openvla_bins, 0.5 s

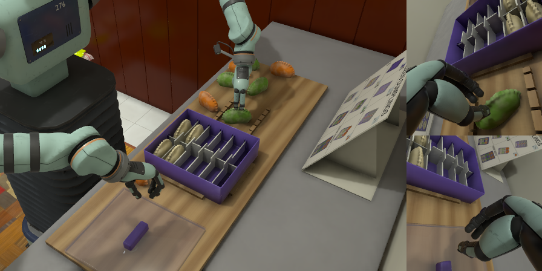R -129 127 908, -1 73 69, 94 -22 24, 15, tips 13 26 105, 18 53 106, 3 53 105. L 102 -94 1212, -1 73 69, 0 -69 73, 14, tips 13 -27 104, 18 -52 105, 4 -53 105. Base. Camera 842, 1 -73 -68

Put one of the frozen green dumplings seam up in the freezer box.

128 128 128 128 128 128 46 128 128 128 128 128 128 128 128 128 128 136 135 128 128 128 0 128 122 128 128 135 128 128 135 128 128 128 128
